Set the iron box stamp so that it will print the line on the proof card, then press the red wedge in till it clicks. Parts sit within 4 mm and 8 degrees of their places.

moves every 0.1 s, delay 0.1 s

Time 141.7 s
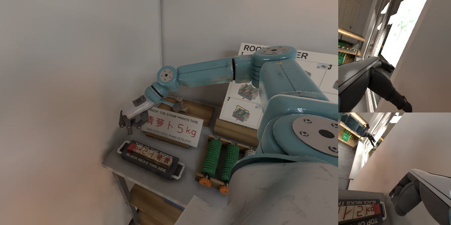C541 R470599342474596489414472457000t521544581i517548625m506543574e569544344 L397616217419535546554516583096t515512623i521394624m504394625e488607155 E450541

R518480483
R514488486
R510493489
R505497494
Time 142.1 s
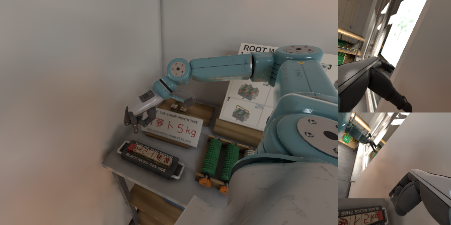C541 R476593336474596488414472458000t521544581i517548625m506543574e576543340 L397616217419535546554516583096t515512623i521394624m504394625e488607155 E450541

R502499498
hold
hold
hold
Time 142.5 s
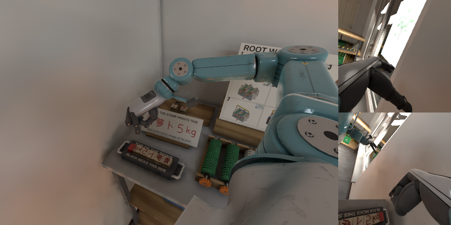C541 R476592335474596488414472457000t521544581i517548625m506543574e577543340 L397616217419535546554516583096t515512623i521394624m504394625e488607155 E450541

hold
hold
hold
hold
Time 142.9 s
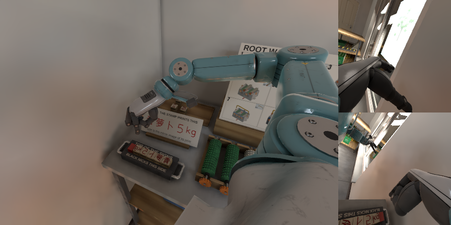C541 R476592335474596488414472457000t521544581i517548625m506543574e577543340 L397616217419535546554516583096t515512623i521394624m504394625e488607155 E450541

hold
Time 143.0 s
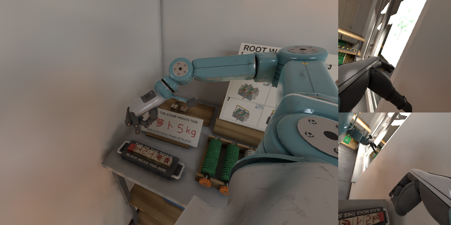C541 R476592335474596488414472457000t521544581i517548625m506543574e577543340 L397616217419535546554516583096t515512623i521394624m504394625e488607155 E450541

hold
hold
hold
hold
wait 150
done
